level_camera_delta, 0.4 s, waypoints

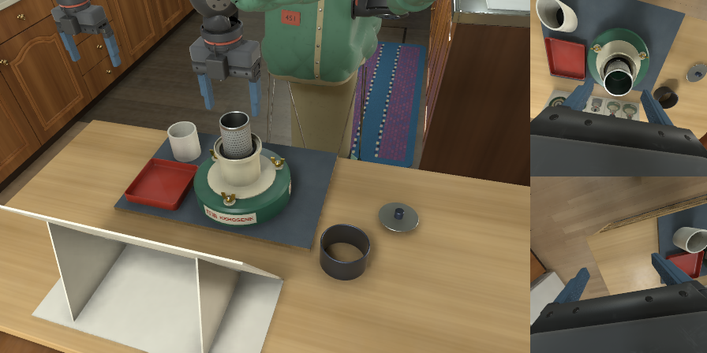R -438 439 916, 0 100 0, 94 0 -34, 110. L -87 418 647, 0 100 0, 94 0 -34, 83. Camera 663, -4 68 73, 100 6 0

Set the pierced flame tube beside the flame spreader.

R499500500500500500500 L499552500500500500500
